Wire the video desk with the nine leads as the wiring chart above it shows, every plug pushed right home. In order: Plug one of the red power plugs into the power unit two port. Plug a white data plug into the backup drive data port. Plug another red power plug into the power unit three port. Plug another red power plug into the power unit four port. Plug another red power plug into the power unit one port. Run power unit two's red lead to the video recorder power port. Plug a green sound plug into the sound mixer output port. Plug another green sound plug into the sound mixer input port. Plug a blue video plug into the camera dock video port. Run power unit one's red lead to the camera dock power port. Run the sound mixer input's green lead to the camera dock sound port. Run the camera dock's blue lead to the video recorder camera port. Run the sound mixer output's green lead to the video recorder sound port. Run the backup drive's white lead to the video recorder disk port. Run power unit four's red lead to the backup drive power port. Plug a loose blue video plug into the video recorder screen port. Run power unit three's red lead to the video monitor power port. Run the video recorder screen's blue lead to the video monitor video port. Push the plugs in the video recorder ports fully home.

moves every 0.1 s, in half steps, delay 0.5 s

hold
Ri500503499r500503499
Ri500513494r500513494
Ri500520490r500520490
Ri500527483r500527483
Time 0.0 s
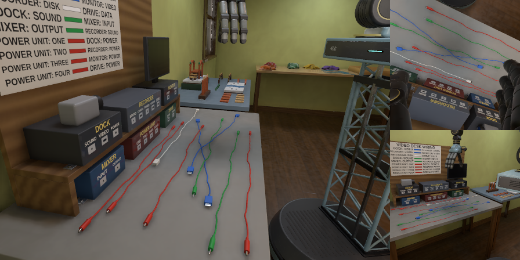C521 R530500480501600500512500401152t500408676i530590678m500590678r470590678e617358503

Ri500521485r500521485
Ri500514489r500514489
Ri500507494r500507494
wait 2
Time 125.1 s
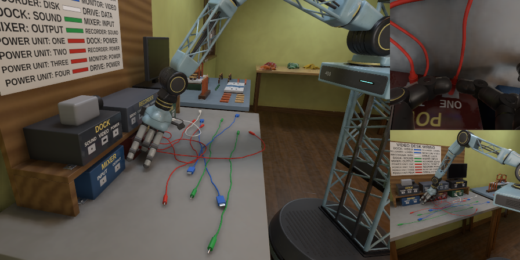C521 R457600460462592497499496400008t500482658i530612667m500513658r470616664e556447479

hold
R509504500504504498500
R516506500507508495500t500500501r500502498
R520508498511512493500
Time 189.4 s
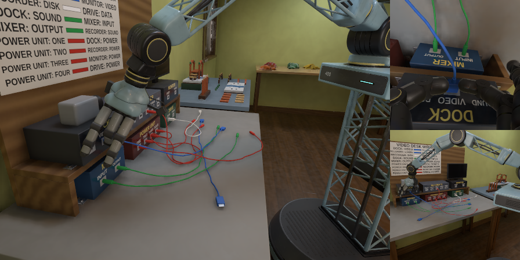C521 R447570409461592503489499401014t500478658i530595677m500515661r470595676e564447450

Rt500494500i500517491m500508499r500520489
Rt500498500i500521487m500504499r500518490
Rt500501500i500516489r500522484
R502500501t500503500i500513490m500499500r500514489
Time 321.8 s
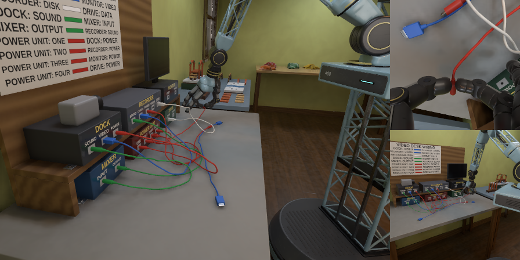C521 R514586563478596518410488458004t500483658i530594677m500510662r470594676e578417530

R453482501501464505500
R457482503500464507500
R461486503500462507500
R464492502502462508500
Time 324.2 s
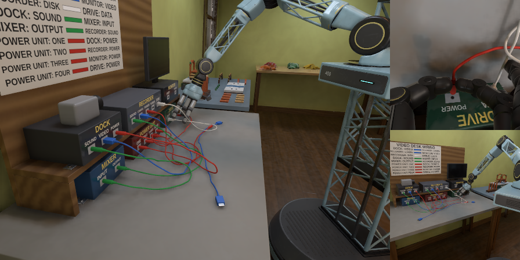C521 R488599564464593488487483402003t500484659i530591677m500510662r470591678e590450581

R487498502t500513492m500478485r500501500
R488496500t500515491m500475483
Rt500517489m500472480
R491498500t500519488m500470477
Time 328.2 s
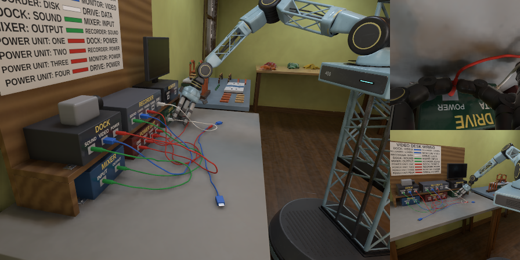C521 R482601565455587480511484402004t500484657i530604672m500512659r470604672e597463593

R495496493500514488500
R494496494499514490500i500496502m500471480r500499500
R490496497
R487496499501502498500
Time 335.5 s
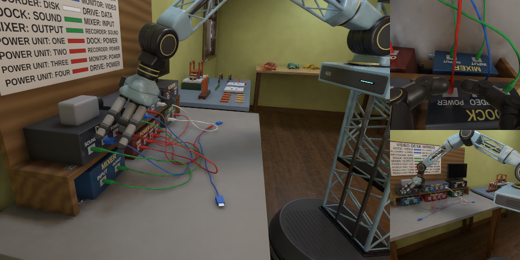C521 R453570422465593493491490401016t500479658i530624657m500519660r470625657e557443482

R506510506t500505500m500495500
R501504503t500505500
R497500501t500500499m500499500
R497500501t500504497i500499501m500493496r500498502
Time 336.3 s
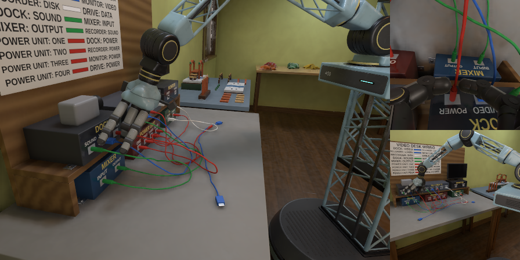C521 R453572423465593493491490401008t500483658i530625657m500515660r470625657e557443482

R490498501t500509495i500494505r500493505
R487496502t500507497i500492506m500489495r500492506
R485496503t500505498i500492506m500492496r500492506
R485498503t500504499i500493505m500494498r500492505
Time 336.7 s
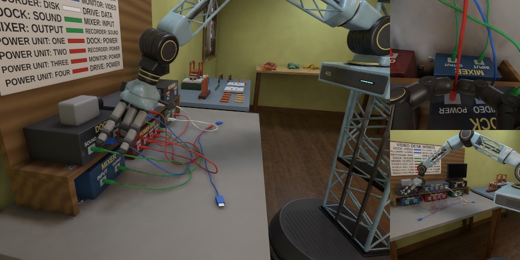C521 R453572423465593493491490401005t500484657i530621661m500512659r470621660e557444482

Rt500503500i500493504m500496499r500492505
R486498504t500502500i500496503m500497499
R491498504t500501500i500502499m500499500r500503499
R495500504t500497500i500511492m500504500r500513491
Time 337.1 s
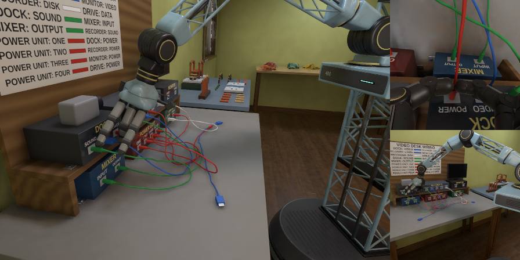C521 R452572423465593493491490401001t500486656i530614666m500510658r470613666e556445482

R496500502t500494501i500513490m500507501r500518487
Rt500494501i500511491m500507501
R507500500i500510491m500506501r500508493
R515500497i500505495m500502500
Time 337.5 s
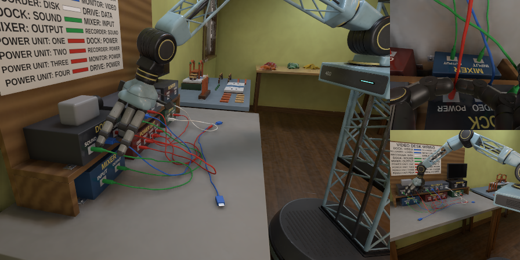C521 R452572423465593493490489401002t500485657i530609670m500511659r470605671e556445482

R514500496
R506500497i500504497
R500500500
Ri500503497
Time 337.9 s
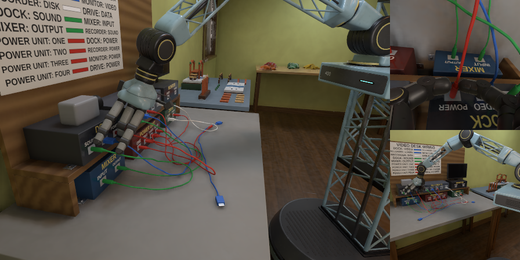C521 R451572423465593493491489401014t500481658i530621660m500518660r470622659e556444482

R502496501
R511484497
R521468496500498500500t500498500m500502500
R534454492500488500500t500495500m500505500
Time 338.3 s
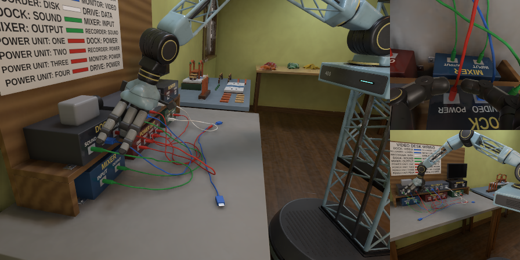C521 R453572423465593493491490401016t500479658i530622660m500519660r470624657e557443481

R544450488500478500500t500494500m500506500
R547468486500468500500
R547490483500462500500
R544508484500460500500
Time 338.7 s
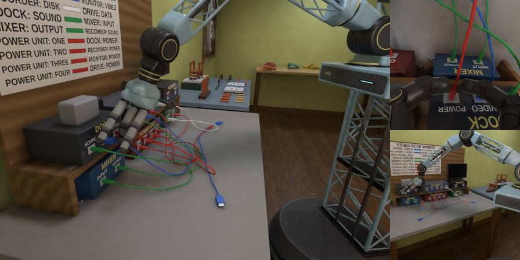C521 R454570422465593493491489401017t500479658i530625657m500519660r470624657e559440482

R545514482500460500500
R547520483500460500500
R548526481500460500500
R553532480497462501500
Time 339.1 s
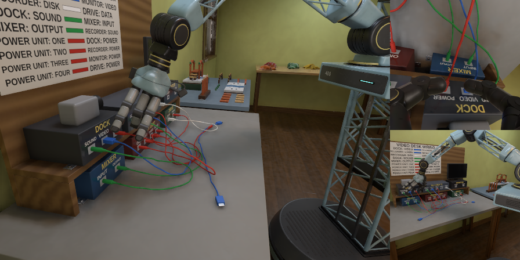C521 R464562419466593487509490401028t500474658i530625657m500525660r470624657e562432488

R560534476497462501500
R572538470500460500500e488524533
R583542467500460500500
R586540466498460499500
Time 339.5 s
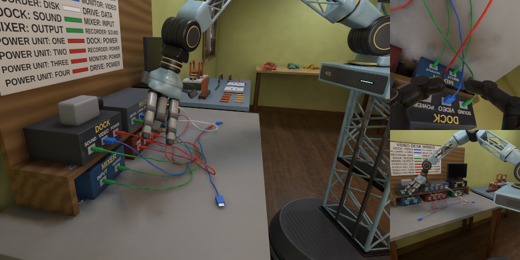C521 R473565415470593478538491408029t500473658i530625657m500525660r470624657e561433496

R581532468497462501500
R569526475497462501500
R559520478498460499500
R549520482500460500500
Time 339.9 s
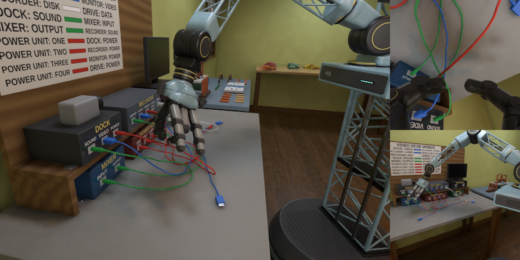C521 R485572410476593471560491420029t500473658i530625657m500525660r470624657e560436500

R543520485500462500500
R542518483498462499500
R537518487498460499500
R535522488498460499500
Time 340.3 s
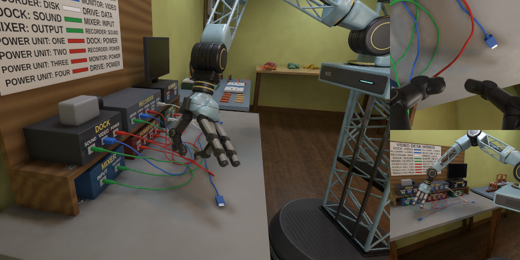C521 R504580403486592464582491444029t500473658i530625657m500525660r470624657e557443506

R533526487498462499500
R530532487498462499500
R527540490500462500500
R517550494500470500500
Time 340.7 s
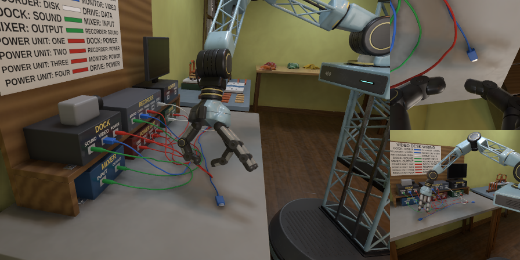C521 R513583399497592461595491470029t500473658i530625657m500525660r470624657e553453512

R510552494498480499500e487564499
R504534498e493538500
R502512501500498500500e497514501
hold
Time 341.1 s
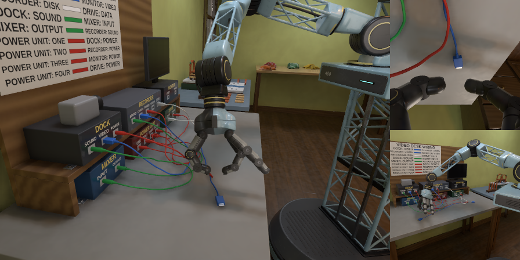C521 R520589397508592461600490499029t500473658i530625657m500525660r470624657e549467515

hold
hold
hold
R500508500500492500500
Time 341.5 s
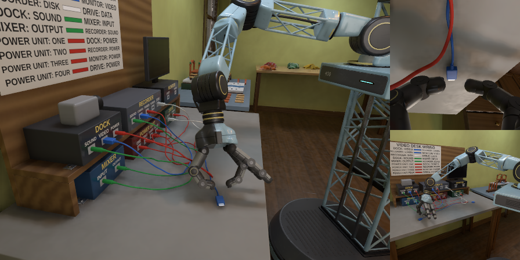C521 R522598396513591462599490511029t500473658i530625657m500525660r470624657e548475515

R498518499500486500500
R498526496500480500500
R499528497500480500500
R499530497500484500500
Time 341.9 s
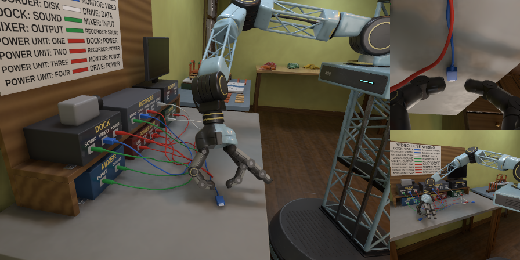C521 R523598396513592462599490511029t500473658i530625657m500525660r470624657e548475515

R498528499500490500500
R500518500
R502512501500498500500t500502501m500498500
R502512501t500505501m500495500
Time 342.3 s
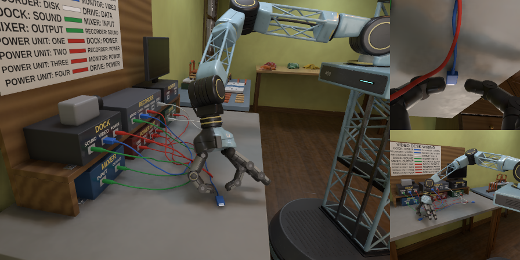C521 R522602395518592464597490522029t500473658i530625657m500525660r470624657e546483514

R502514501t500504502m500495500
Rm500495500
Rm500495500
Rt500501502m500495500
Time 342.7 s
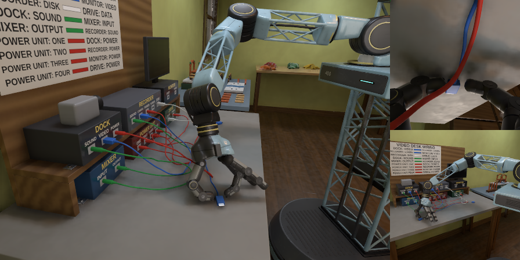C521 R522606395520592465595491529028t500474656i530625657m500525660r470624657e546486513

Rt500500501i500499501m500495498
Rt500507497i500494505m500484490r500494505
Rt500514493i500493506m500474483r500493506
Rt500516492i500492506m500473482r500492506
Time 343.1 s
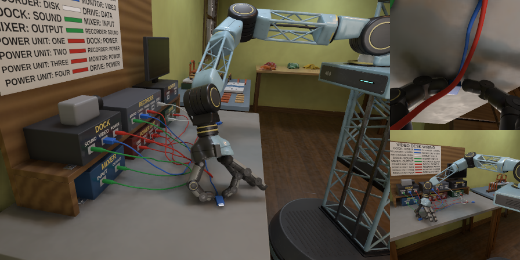C521 R521606395519592465595491529018t500478656i530625657m500519660r470624657e546486513

Rt500518492i500492506m500472483r500492506
Ri500492506r500492506
Rt500518491i500492506r500492505
Rr500492505
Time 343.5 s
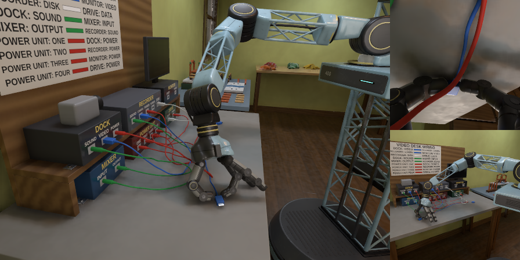C521 R522606395519592465595491529015t500478655i530622660m500516658r470620661e546486513

Ri500492506r500492505
Rr500492505
Rr500492504
Ri500492506r500493504
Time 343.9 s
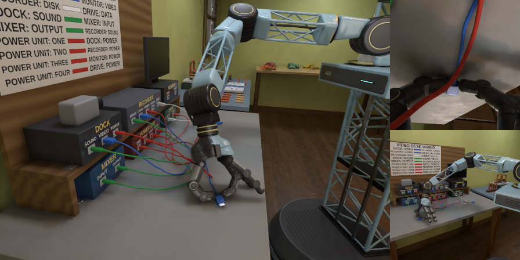C521 R522606395520592465595491529015t500478656i530619662m500516659r470612667e546486512

R503512502r500494503
R503506502
R503496502
R502486501
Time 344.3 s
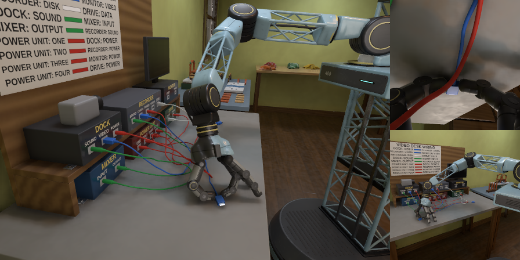C521 R522606395520592465595490529015t500478656i530618663m500516659r470601673e546486512

R500472500t500518490i500492505
R500458500t500517490i500492505m500474483r500499500
R500452500t500514492i500492505m500479487r500496501e505474512
R502468501t500511494i500492505m500484491r500494502
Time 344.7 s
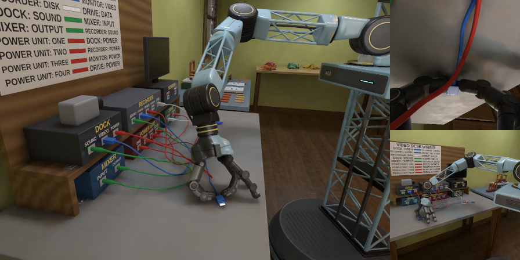C521 R522606395521592466595489529014t500478656i530616664m500516660r470595676e546486512

R500486500t500508496i500492505m500488494r500496502
Ri500494503r500500501
Ri500497501r500503499
hold
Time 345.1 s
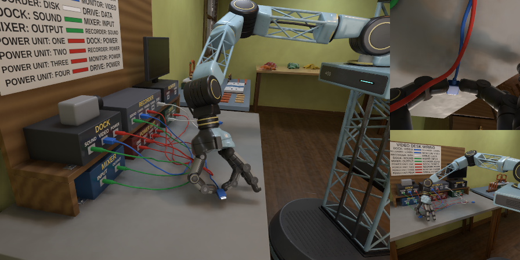C521 R522599395520591465595490529014t500478657i530607670m500516660r470594676e546482514

Ri500499500r500502499
R510500499i500497501r500502499
R524498498
R543496497
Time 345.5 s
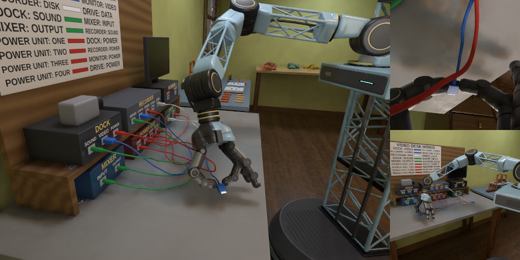C521 R522596395520591465595490529015t500478657i530597676m500516660r470591678e547480515

R555494497
R563492495
R566492496
R561492502e505474503
R549492514e505482515
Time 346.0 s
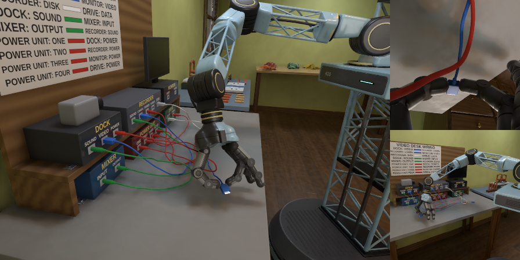C521 R526596395520591465595490529015t500478657i530595676m500516660r470594677e547479515

R543494534500506496500
R546494552501520489500
R541494565502530485500t500510494m500487493
R528498571502534485500
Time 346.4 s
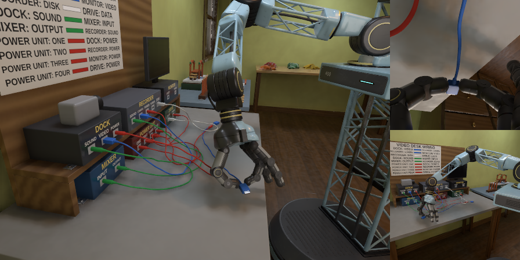C521 R540594394520592465595490529015t500478657i530594676m500516660r470594677e548471515

R513498579502536485500t500512493m500484491
R504496585501536487500t500514492m500481489
R500490592499536490500t500515491m500478487
R498486600500536493500t500517490m500475485
